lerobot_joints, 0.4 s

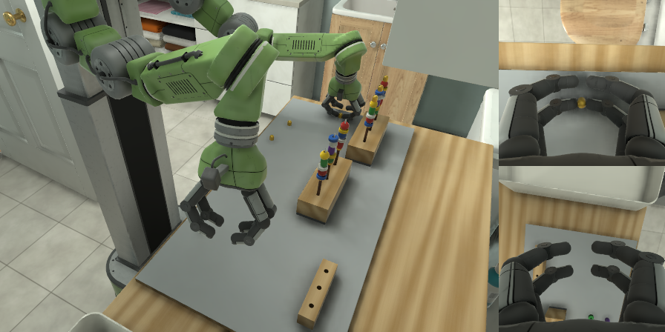R joints 14 -12 85 42 112 134 -80, 513 -386 209, 6 -33 -94, -98 -18 0, 24, tips 18 -21 130, 18 20 131, -18 20 130, -18 -20 130. L joints 10 -7 48 55 126 113 -49, 499 347 17, 0 29 -96, 100 0 0, 8, tips 18 12 130, 18 -12 130, -18 -13 131, -18 13 131. Torso joints 795. Base. Camera 713 -689 649, -36 68 -64, 88 47 0
{"right_j1.pos": 14.1, "right_j2.pos": -12.1, "right_j3.pos": 84.9, "right_j4.pos": 41.9, "right_j5.pos": 111.9, "right_j6.pos": 133.5, "right_j7.pos": -80.0, "right_grip.pos": 19, "right_thumb_x.pos": 18.3, "right_thumb_y.pos": -20.6, "right_thumb_z.pos": 130.2, "right_index_x.pos": 18.4, "right_index_y.pos": 19.9, "right_index_z.pos": 130.5, "right_middle_x.pos": -18.4, "right_middle_y.pos": 19.9, "right_middle_z.pos": 130.5, "right_ring_x.pos": -18.4, "right_ring_y.pos": -20.2, "right_ring_z.pos": 130.3, "left_j1.pos": 10.4, "left_j2.pos": -7.4, "left_j3.pos": 48.4, "left_j4.pos": 55.1, "left_j5.pos": 126.2, "left_j6.pos": 113.4, "left_j7.pos": -49.1, "left_grip.pos": 6, "left_thumb_x.pos": 18.4, "left_thumb_y.pos": 12.1, "left_thumb_z.pos": 130.4, "left_index_x.pos": 18.4, "left_index_y.pos": -11.5, "left_index_z.pos": 130.3, "left_middle_x.pos": -18.4, "left_middle_y.pos": -13.0, "left_middle_z.pos": 131.4, "left_ring_x.pos": -18.4, "left_ring_y.pos": 12.9, "left_ring_z.pos": 131.4, "t1.pos": 794.9, "forward.pos": 0.0, "left.pos": 0.0, "turn_left.pos": 0.0}

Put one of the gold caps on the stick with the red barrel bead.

{"right_j1.pos": 14.1, "right_j2.pos": -12.1, "right_j3.pos": 84.8, "right_j4.pos": 41.9, "right_j5.pos": 111.9, "right_j6.pos": 133.5, "right_j7.pos": -80.0, "right_grip.pos": 19, "right_thumb_x.pos": 18.3, "right_thumb_y.pos": -20.7, "right_thumb_z.pos": 130.3, "right_index_x.pos": 18.4, "right_index_y.pos": 20.0, "right_index_z.pos": 130.5, "right_middle_x.pos": -18.4, "right_middle_y.pos": 19.9, "right_middle_z.pos": 129.9, "right_ring_x.pos": -18.4, "right_ring_y.pos": -20.3, "right_ring_z.pos": 129.7, "left_j1.pos": 10.4, "left_j2.pos": -7.7, "left_j3.pos": 49.2, "left_j4.pos": 55.3, "left_j5.pos": 125.7, "left_j6.pos": 114.2, "left_j7.pos": -49.7, "left_grip.pos": 6, "left_thumb_x.pos": 18.4, "left_thumb_y.pos": 11.7, "left_thumb_z.pos": 130.6, "left_index_x.pos": 18.4, "left_index_y.pos": -11.8, "left_index_z.pos": 130.3, "left_middle_x.pos": -18.4, "left_middle_y.pos": -9.9, "left_middle_z.pos": 130.5, "left_ring_x.pos": -18.4, "left_ring_y.pos": 9.9, "left_ring_z.pos": 130.5, "t1.pos": 794.9, "forward.pos": -0.1, "left.pos": 0.1, "turn_left.pos": 0.0}
